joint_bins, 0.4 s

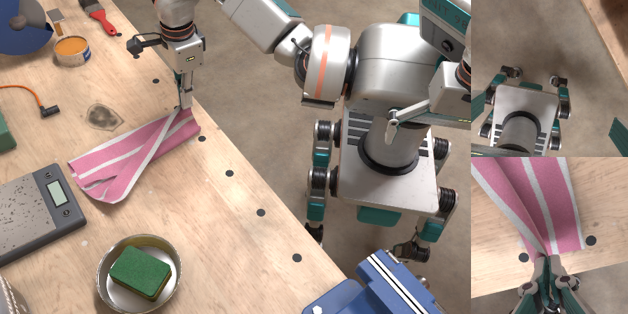R joints 91 126 -26 118 -106 137 5, 340 -566 91, 0 0 -100, -74 -67 0, 2. L joints 167 1 -79 85 -90 127 -132, 433 -64 164, -8 0 -100, 0 -100 0, 144. Torso joints 70. Camera 1000 -321 765, -61 -12 -78, -20 98 1

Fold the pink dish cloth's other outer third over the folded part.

130 128 126 128 127 129 125 0 128 128 128 128 128 128 128 255 128
